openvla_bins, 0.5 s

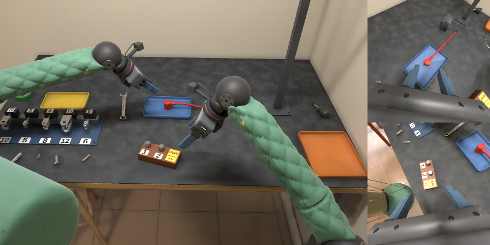R 14 34 948, -52 51 68, 32 -63 71, 84. L -116 -130 1145, 57 36 74, 47 59 -65, 46. Camera 1601, 1 -74 -67

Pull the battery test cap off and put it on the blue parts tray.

done
